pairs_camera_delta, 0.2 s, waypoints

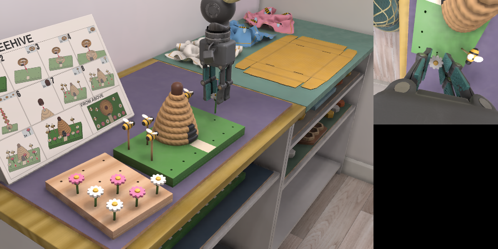R 80 -83 1255, 1 89 45, -79 -27 55, 28. Camera 1414, 5 -87 -49

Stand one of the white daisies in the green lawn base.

position x=+0 y=+3 z=+1 rotation rx=+0.0 ry=-0.1 rz=+0.1 grip=-10
